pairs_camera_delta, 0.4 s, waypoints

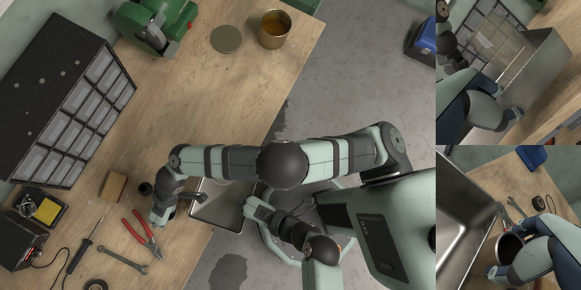R -142 194 859, 4 14 99, -52 85 -10, 44, tips 13 11 104, 18 66 105, 3 68 105, -11 63 102. L 83 158 830, -23 5 97, 85 49 18, 0, tips 13 -30 104, 18 -41 105, 3 -40 102, -10 -38 102. Camera 965, 2 -21 -98

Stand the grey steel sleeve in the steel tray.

R: position x=+1 y=-7 z=-34 grip=-16 thumb thumb_x=+2 thumb_y=+30 thumb_z=-8 index index_x=-1 index_y=-19 index_z=-4 middle middle_x=+0 middle_y=-11 middle_z=-2 ring ring_x=+0 ring_y=-2 ring_z=+0 | L: position x=+0 y=+0 z=-1 rotation rx=+0.2 ry=-0.3 rz=+0.1 thumb thumb_x=+1 thumb_y=-26 thumb_z=-13 index index_x=-2 index_y=+14 index_z=-6 middle middle_x=+1 middle_y=+6 middle_z=-4 ring ring_x=+0 ring_y=+3 ring_z=-2
